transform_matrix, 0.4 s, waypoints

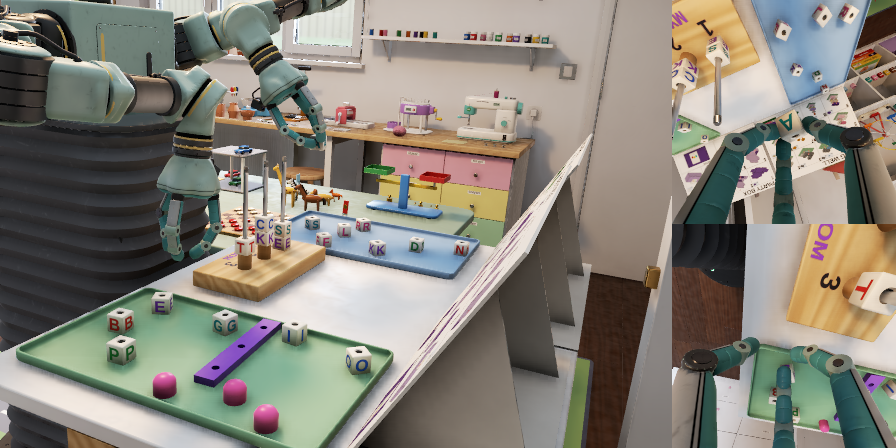R 380 -210 77, -4 -11 -99, 96 -29 0, 33, tips 0 -40 147, 15 8 146, -15 8 147. L 472 59 237, 60 10 -80, -17 99 0, 20, tips 0 32 148, 10 -6 148, -9 -6 148. Base. Camera 959 -946 395, -38 88 -28, 91 41 5
right matrix: 0.292 0.956 -0.038 0.380 0.949 -0.294 -0.114 -0.210 -0.120 -0.003 -0.993 0.077; gripper: 0.033; thumb: 0.000 -0.040 0.147; index: 0.015 0.008 0.146; middle: -0.015 0.008 0.147
left matrix: -0.785 -0.167 0.596 0.472 -0.132 0.986 0.102 0.059 -0.605 0.001 -0.797 0.237; gripper: 0.020; thumb: 0.000 0.032 0.148; index: 0.010 -0.006 0.148; middle: -0.009 -0.006 0.148
base: 0.000 0.000 0.000

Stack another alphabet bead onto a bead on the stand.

right matrix: 0.873 0.487 -0.011 0.408 0.487 -0.873 -0.011 -0.274 -0.015 0.004 -1.000 0.075
left matrix: -0.797 0.012 0.604 0.438 0.011 1.000 -0.005 -0.009 -0.604 0.003 -0.797 0.246; gripper: 0.006; thumb: 0.000 0.023 0.146; index: 0.008 -0.001 0.146; middle: -0.006 0.000 0.145
